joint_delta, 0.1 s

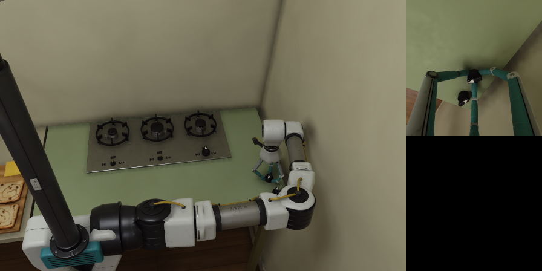R joints 73 95 -80 82 -94 79 -105, 380 -678 13, 0 -11 -99, 5 -99 11, 28, tips 0 -20 197, 17 10 197, -18 11 198. Torso joints 337. Base. Camera -444 -243 1227, 66 -12 -74, -15 -99 3

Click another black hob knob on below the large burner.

R498494504520495505526485t500517495i477489491m524484490 B500500500
